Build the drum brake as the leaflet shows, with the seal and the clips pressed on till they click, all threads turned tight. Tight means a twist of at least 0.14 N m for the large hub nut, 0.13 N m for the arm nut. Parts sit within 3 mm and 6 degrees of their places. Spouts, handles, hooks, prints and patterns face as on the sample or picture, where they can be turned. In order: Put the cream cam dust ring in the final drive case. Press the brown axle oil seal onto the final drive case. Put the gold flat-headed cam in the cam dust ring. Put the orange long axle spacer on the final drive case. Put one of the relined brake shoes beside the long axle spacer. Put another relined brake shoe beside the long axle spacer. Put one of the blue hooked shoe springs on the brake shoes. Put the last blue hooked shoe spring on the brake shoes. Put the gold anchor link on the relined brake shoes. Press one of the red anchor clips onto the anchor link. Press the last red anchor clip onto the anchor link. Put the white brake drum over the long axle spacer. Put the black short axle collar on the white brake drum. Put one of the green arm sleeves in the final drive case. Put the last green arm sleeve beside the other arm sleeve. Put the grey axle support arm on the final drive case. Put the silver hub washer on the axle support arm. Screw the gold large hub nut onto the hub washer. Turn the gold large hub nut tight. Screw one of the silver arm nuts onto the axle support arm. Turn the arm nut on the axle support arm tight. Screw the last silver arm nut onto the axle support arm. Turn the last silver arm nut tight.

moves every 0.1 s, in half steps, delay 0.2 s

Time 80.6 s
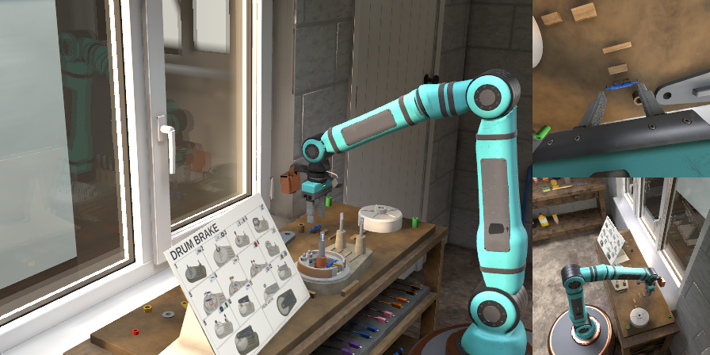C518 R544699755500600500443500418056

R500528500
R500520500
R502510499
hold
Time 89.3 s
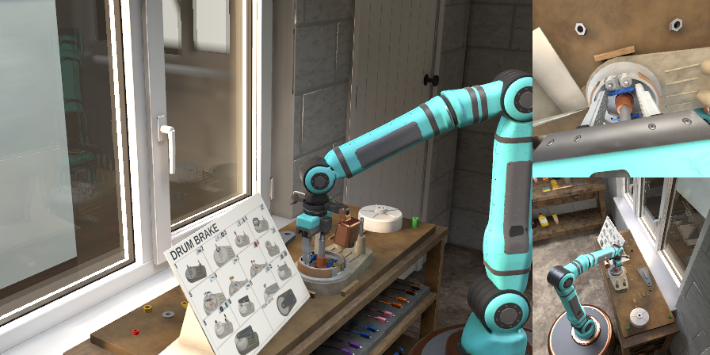C518 R535692671497600502557500582050

R479400561499510498500
R473390579499512498479
R468388591499516498500
R466386597499516498500
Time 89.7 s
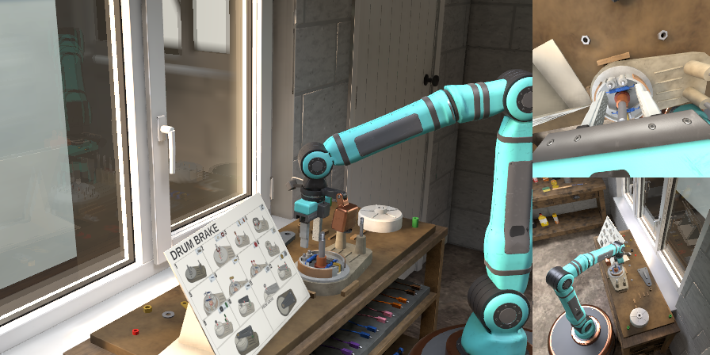C518 R532678679498600501561500579046

R466386599500516500500
R466386599500516500500
R465386600500516500500
R466386599499516499500
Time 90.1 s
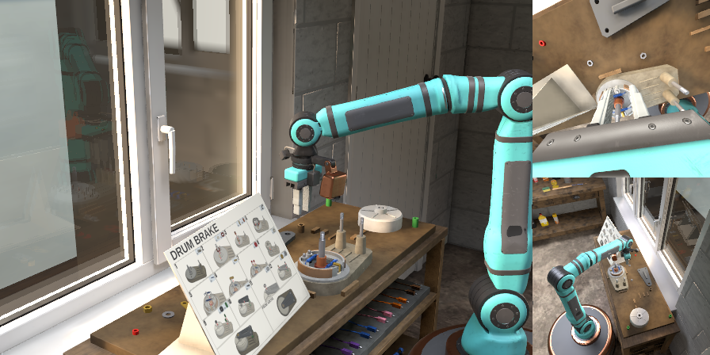C518 R527662692499600501567500574029

R465388597499516499500
R469394591499516499500
R475414576501512499500
R483436557501510499500
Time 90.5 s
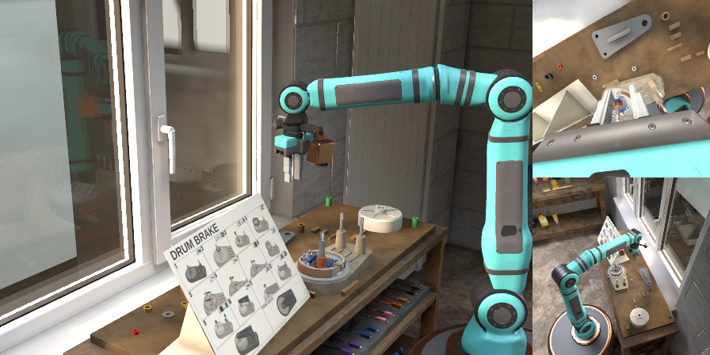C518 R522645708500600500573501568029

R489462533
R496478517
R500490506
hold
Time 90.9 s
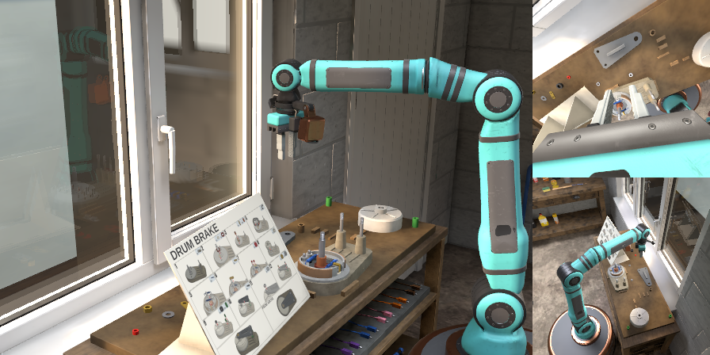C518 R518635717500600500577500564029

hold
hold
B500504500
B500511500
B500520500
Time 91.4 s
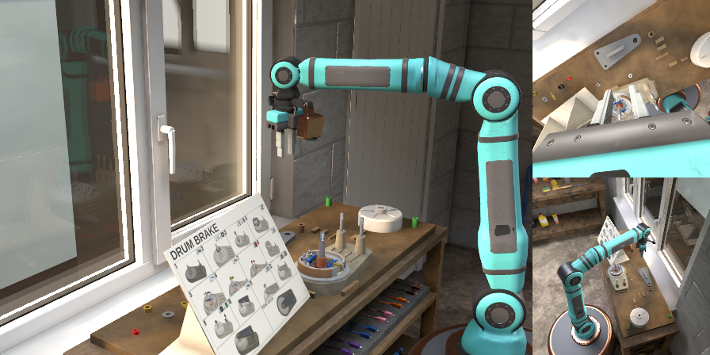C518 R518634717500600500577500564029

B500528500
B500536500
B500543500
B499550499
